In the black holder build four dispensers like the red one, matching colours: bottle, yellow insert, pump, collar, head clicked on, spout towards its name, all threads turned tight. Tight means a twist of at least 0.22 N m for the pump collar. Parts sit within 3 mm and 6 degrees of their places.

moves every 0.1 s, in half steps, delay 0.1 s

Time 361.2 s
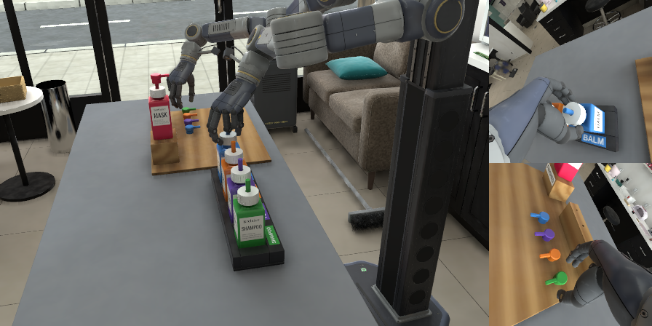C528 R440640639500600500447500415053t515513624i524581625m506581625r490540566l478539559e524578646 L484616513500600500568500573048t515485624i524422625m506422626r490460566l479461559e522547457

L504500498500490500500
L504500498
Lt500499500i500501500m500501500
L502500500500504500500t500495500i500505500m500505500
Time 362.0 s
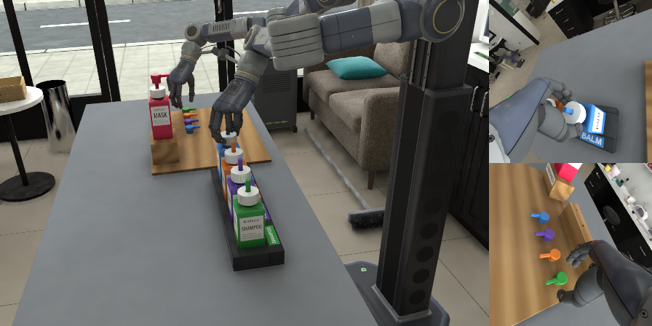C528 R440640639500600500447500415053t515513624i524581625m506581625r490540566l478539559e525578646 L484617513500600500566500575038t515480625i524427625m506427626r490460566l479461559e521548459

L502500498500540500500t500496499m500502499e513482469
L502500498500562500500t500488498i499504499m500504498r500500498l500500498
L502500498500584500500t500484497i499506499m500504498r500500497e539466432
L504500498500596500500t500485497i499507498m500505498r500500497l501500497
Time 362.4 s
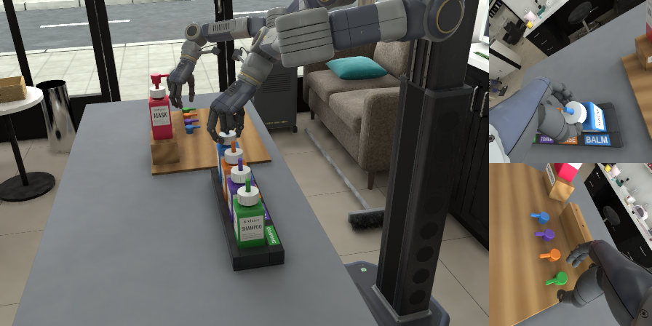C528 R440640639500600500447500415053t515513624i524581625m506581625r490540566l478539559e525578646 L484617513500600500589500546035t516479624i523428625m506430625r490460565l479461558e524545453

L504500498502598500500i499508498r500500497e555468431
L504500498502598500500t500484496i499509498m500506498r500500497l501500498e555460439
L504502498500594500500t501483496i499510498m500507498r500500497l500500498
L504502500502582500500t501482496m500508498r500500497l500500498e525442485
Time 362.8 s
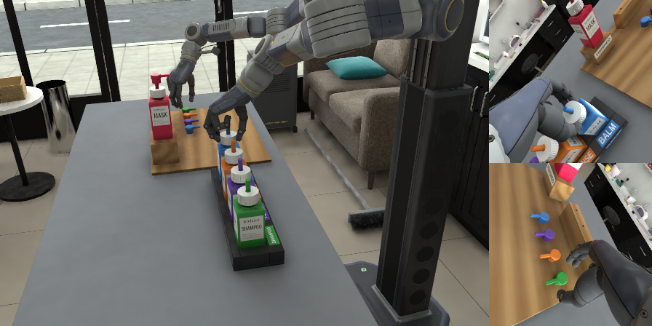C528 R440640639500600500447500415053t515513624i524581625m506581625r490540566l478539559e524578646 L484617512500600499597500474034t515478624i523428625m506430625r490460561l479461555e535537438

L502500500502560500500l500500498
L502500500502544500500r500499497l500499498
L502500500500540500500
L500500498500540500500t501484496m500507498l500499498e507516488
